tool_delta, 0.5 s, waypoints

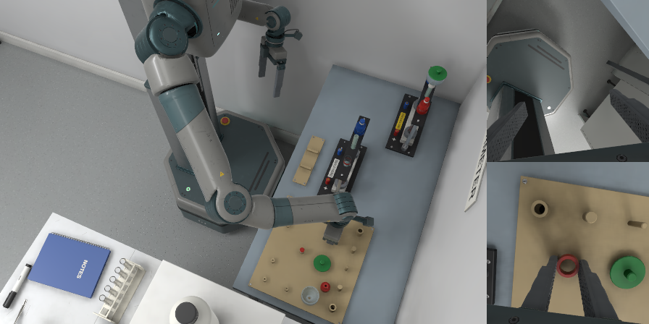R 199 1519 482, 0 100 0, -41 0 -91, 33. L 6 1472 1059, -13 92 -36, 38 -29 -88, 128. Base. Camera 2309, -5 89 45, 100 6 0

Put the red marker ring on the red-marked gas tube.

R491455348500500500490 L500500500 B500500500
